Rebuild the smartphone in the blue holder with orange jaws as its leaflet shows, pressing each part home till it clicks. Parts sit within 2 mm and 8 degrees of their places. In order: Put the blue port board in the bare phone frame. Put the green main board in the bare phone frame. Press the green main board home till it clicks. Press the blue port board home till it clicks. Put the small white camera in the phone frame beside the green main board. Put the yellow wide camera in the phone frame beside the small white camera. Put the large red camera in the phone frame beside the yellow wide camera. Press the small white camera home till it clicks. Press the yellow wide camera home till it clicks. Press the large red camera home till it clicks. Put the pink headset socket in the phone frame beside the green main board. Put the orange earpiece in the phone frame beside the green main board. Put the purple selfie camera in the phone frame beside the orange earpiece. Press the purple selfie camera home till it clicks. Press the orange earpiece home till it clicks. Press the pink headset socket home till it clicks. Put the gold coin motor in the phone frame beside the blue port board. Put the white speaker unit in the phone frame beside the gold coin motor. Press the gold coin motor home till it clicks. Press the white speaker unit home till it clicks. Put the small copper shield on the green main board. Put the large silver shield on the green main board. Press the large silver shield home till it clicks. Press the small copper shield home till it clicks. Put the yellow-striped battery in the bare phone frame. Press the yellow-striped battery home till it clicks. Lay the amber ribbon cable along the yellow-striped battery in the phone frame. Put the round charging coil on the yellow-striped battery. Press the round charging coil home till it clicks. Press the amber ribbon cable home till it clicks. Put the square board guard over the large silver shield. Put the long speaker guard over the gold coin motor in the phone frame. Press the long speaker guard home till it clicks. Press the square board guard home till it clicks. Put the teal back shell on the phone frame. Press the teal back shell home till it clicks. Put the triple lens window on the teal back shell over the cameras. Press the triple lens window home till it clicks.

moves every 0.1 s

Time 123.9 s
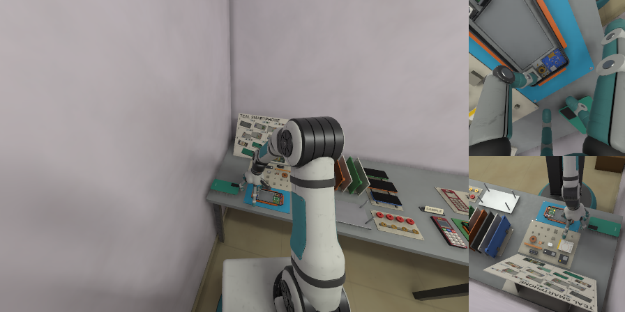C543 R524688384487599504404486525069t500461643i613463629m526536647r474536647l393465635e539550315

R496511501t500492505
R496504501501498505500t500491506
R497498500t500490506
R498493500t500491504
R500490500
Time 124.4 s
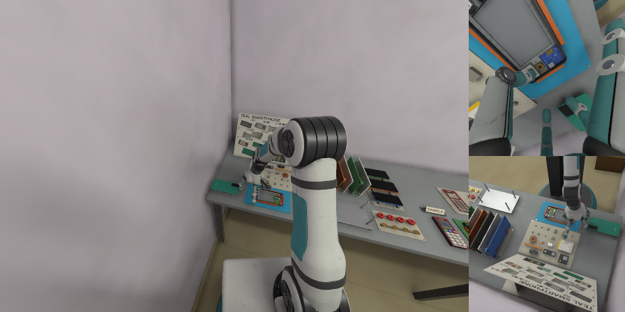C543 R523685383485599504404485524073t500455648i613463629m526536647r474536647l393465635e540548312

R501488499
R501490499t500503498
R501493499t500505498
hold
Rt500502499
